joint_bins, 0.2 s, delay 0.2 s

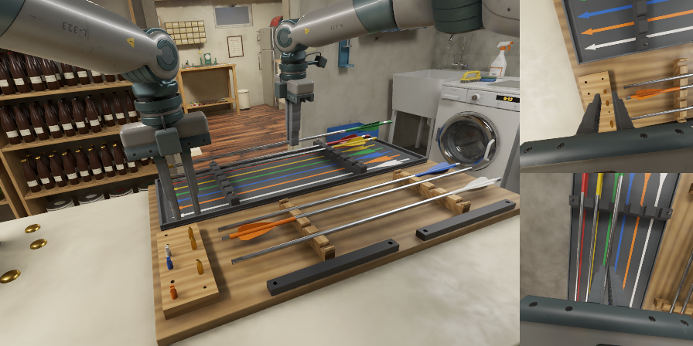R joints 106 28 -122 53 -66 76 121, 803 -346 116, 7 -2 -100, -97 21 -8, 7. L joints 111 10 -119 81 -63 68 45, 664 11 103, -1 -4 -100, -25 -97 4, 24. Torso joints 712. Base. Camera 202 128 373, 78 -47 -42, -54 -84 -7

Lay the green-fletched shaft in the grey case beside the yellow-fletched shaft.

123 128 129 127 127 123 127 0 128 128 128 128 128 128 128 47 128 128 128 128
